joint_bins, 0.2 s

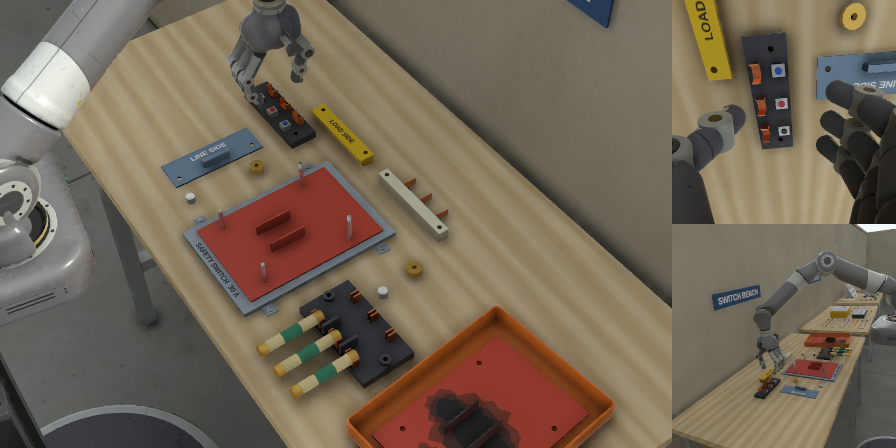R joints -21 57 20 75 -36 63 -155, 610 357 985, -4 0 -100, -100 -3 4, 71, tips 0 -49 176, 30 46 178, 0 46 178, -30 46 178. Torso joints 909. Base. Camera 136 -1093 2293, 25 61 -75, 91 -42 -4

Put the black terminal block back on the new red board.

123 142 130 112 122 131 113 120 128 128 128 128 128 128 128 128 128 128 128 128 128 128 128 128
